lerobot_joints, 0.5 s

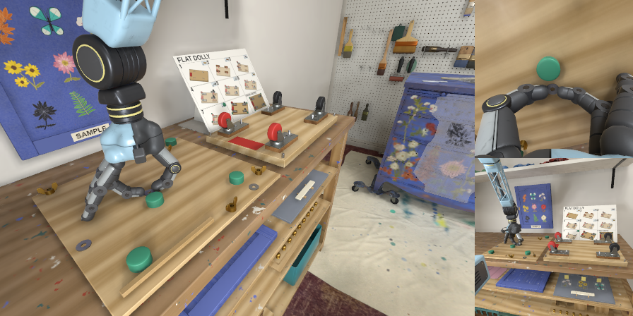R joints 5 44 8 102 -7 33 -47, 738 42 14, 2 0 -100, 59 81 1, 14, tips 0 -22 158, 30 116 164, 0 16 160, -30 115 165. Torso joints 496. Base. Camera 357 304 321, 42 -77 -48, -89 -46 -4
{"j1.pos": 4.9, "j2.pos": 44.4, "j3.pos": 7.9, "j4.pos": 101.6, "j5.pos": -7.0, "j6.pos": 33.4, "j7.pos": -47.1, "grip.pos": 10, "thumb_x.pos": 0.0, "thumb_y.pos": -21.9, "thumb_z.pos": 158.1, "index_x.pos": 30.3, "index_y.pos": 116.2, "index_z.pos": 163.8, "middle_x.pos": 0.0, "middle_y.pos": 15.8, "middle_z.pos": 160.2, "ring_x.pos": -30.3, "ring_y.pos": 115.3, "ring_z.pos": 164.6, "t1.pos": 496.3, "forward.pos": 0.0, "left.pos": 0.0, "turn_left.pos": 0.0}

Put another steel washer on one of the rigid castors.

{"j1.pos": 5.8, "j2.pos": 43.2, "j3.pos": 7.8, "j4.pos": 102.0, "j5.pos": -6.9, "j6.pos": 34.9, "j7.pos": -47.5, "grip.pos": 0, "thumb_x.pos": 0.0, "thumb_y.pos": -19.6, "thumb_z.pos": 156.2, "index_x.pos": 30.3, "index_y.pos": 102.2, "index_z.pos": 172.9, "middle_x.pos": 0.0, "middle_y.pos": 11.4, "middle_z.pos": 157.4, "ring_x.pos": -30.3, "ring_y.pos": 101.4, "ring_z.pos": 173.3, "t1.pos": 496.2, "forward.pos": 0.0, "left.pos": 0.0, "turn_left.pos": 0.0}
